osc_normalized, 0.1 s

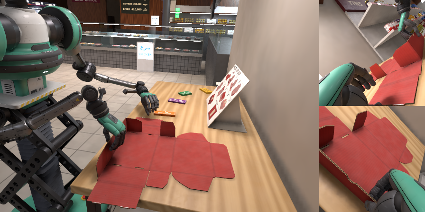R 376 -67 52, -20 -3 -98, 96 16 -21, 0, tips 16 38 123, 17 51 123, 4 50 124, -12 47 121, -27 50 109. L 439 287 41, 38 -56 -74, -40 62 -67, 36, tips 15 -21 125, 21 -72 125, 4 -72 125, -13 -73 122, -27 -75 109. Base. Camera 649 -660 487, -15 91 -39, 98 18 4

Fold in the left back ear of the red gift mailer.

[0.008, 0.001, 0.092, 0.000, 0.000, 0.000, 1.00, 0.000, 0.000, 0.000, -0.005, -0.007, -0.002, 0.000, 0.000, 0.000, 0.000, 0.000, 0.000, 0.000, 0.000, 0.000, 0.030, -0.012, -0.007, 0.000, -0.001, -0.021, 0.24, 0.000, 0.000, 0.000, 0.000, 0.000, 0.000, 0.000, 0.000, 0.000, 0.000, 0.000, 0.000, 0.000, 0.000, 0.000, 0.000, 0.000, 0.000]
